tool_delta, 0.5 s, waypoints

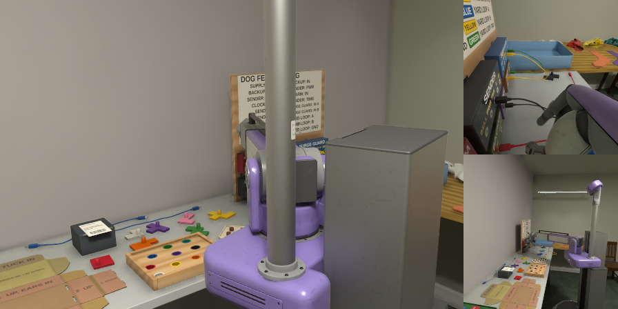R 136 429 1706, -11 83 54, 99 4 14, 10, tips 15 28 122, 15 70 123, 7 36 86, -9 32 76, -18 32 69. Base. Camera 626, -1 22 97, 100 3 0

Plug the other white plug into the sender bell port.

R433611516463502555499t500500500i500498500m500500500r500500501l500501501 B500500500
